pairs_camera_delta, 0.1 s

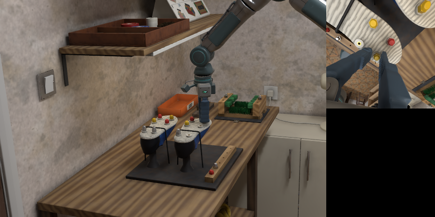R 155 36 1838, 5 94 34, -4 -34 94, 23. Camera 1557, -5 -96 -29

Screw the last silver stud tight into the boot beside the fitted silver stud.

position x=+1 y=-1 z=-1 rotation rx=+0.1 ry=-0.1 rz=+0.0
